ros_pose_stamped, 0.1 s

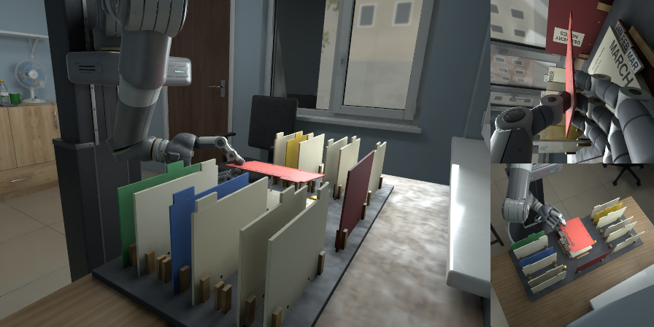R 393 54 124, 87 48 -15, -6 -20 -98, 0, tips 0 -11 175, 30 9 177, 0 9 178, -30 8 177. Base. Camera 827 -574 342, -52 81 -27, 84 55 4
pose: {position: {x: 0.3926, y: 0.0544, z: 0.1242}, orientation: {x: -0.678, y: 0.337, z: -0.372, w: 0.537}}
gripper: {position: 0.0000}
thumb: {thumb_x: 0.0000, thumb_y: -0.0112, thumb_z: 0.1751}
index: {index_x: 0.0303, index_y: 0.0095, index_z: 0.1774}
middle: {middle_x: 0.0000, middle_y: 0.0088, middle_z: 0.1776}
ring: {ring_x: -0.0303, ring_y: 0.0082, ring_z: 0.1772}
base: {forward: 0.0000, left: 0.0000, turn_left: 0.000}

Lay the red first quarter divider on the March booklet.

pose: {position: {x: 0.3935, y: 0.0532, z: 0.1201}, orientation: {x: -0.678, y: 0.337, z: -0.372, w: 0.536}}
gripper: {position: 0.0001}
thumb: {thumb_x: 0.0000, thumb_y: 0.0147, thumb_z: 0.1612}
index: {index_x: 0.0303, index_y: -0.0037, index_z: 0.1712}
middle: {middle_x: 0.0000, middle_y: -0.0056, middle_z: 0.1713}
ring: {ring_x: -0.0303, ring_y: -0.0042, ring_z: 0.1716}
